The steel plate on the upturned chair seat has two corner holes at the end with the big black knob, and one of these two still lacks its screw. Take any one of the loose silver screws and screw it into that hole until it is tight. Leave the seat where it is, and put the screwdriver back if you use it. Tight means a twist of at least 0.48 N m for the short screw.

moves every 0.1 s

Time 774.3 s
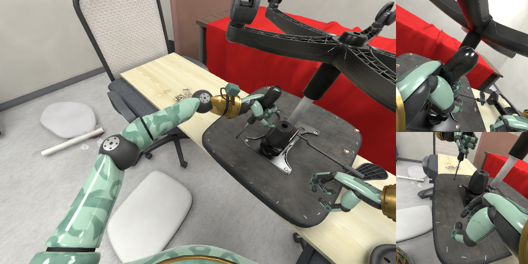C551 R570601281449586492485501599005t515527590i515552592m505536562e599595217 L552575319578526443443495418000t492473596i516473560m504475558e461571291

L496510483512504512500
L496511483512504513500
L497513484511504513500
L498516485511505512500
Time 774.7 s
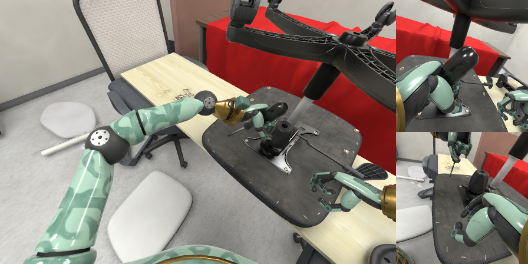C551 R570601281449586492485501599005t515527590i515552592m505536562e599595217 L551581312568550446439497421000t492473596i516473560m504475558e458564291

L498518486511505512500
L498520487512504512500
L499521488512504512500
L499522488511504512500
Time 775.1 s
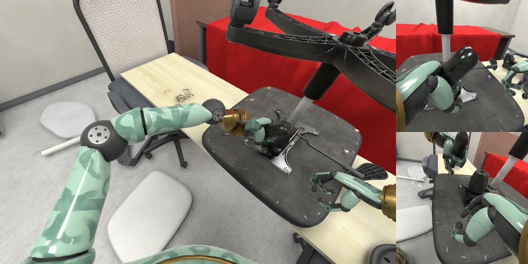C551 R570601281449586492485501599005t515527590i515552592m505536562e599595217 L551591307553570452434499425000t492473596i516473560m504475558e460558289

L500524489511505512500e513496497
L500525491512505512500e514496496
L500527492512504512500e516495495
L500526492511504512500
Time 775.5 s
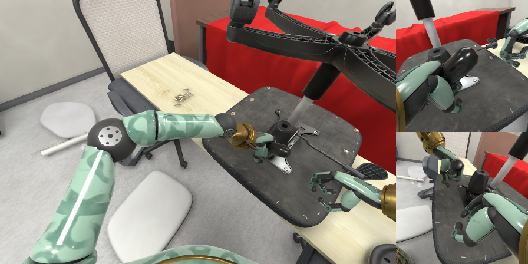C551 R570601281449586492485501599005t515527590i515552592m505536562e599595217 L550603304536585462429499430000t492473596i516473560m504475558e465555287

L500523493509503511500
L499518495508502508500
L499514497506502505500
L499512498504502504500
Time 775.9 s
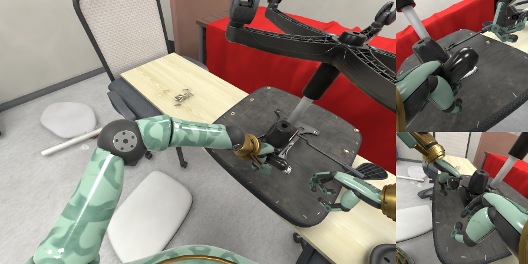C551 R570601281449586492485501599005t515527590i515552592m505536562e599595217 L550612303525592471427498432000t492473596i516473560m504475558e471553285

L499509498
L499506498
L499503498
hold
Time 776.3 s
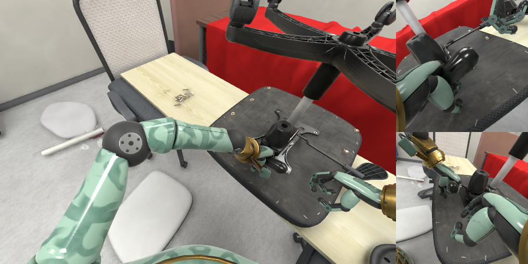C551 R570601281449586492485501599005t515527590i515552592m505536562e599595217 L550614303523593471426498432000t492473596i516473560m504475558e473554285

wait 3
L499500500
L500500501
hold
L499499499
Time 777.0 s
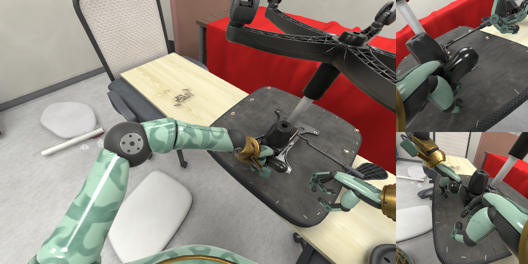C551 R570601281449586492485501599005t515527590i515552592m505536562e599595217 L551614303523593471426498432000t492473596i516473560m504475558e473555285

hold
hold
Lt503496502i500501506m500500510
Lt503494502i501500507m500497513
Li501499509m501496514
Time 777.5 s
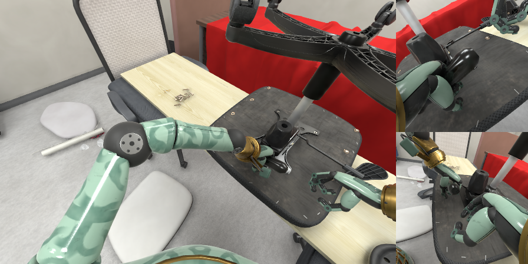C551 R570601281449586492485501599005t515527590i515552592m505536562e599595217 L551614303523593471426498432000t494470598i517473566m504474567e473555285

Li501498509m500494514
Li501499508m500497510
Li500501506m500500507
Li499503502m500502504
